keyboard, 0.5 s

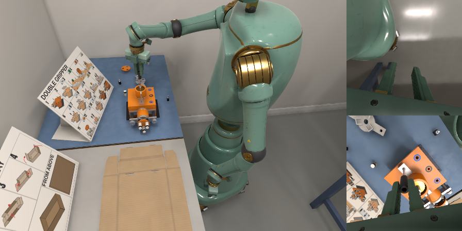R -151 633 923, 0 100 0, 93 0 -36, 15. L 244 1155 540, 0 100 0, -10 0 -99, 30. Base. Camera 1638, 2 71 70, 100 -3 0

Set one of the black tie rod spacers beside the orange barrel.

R> f12 x15
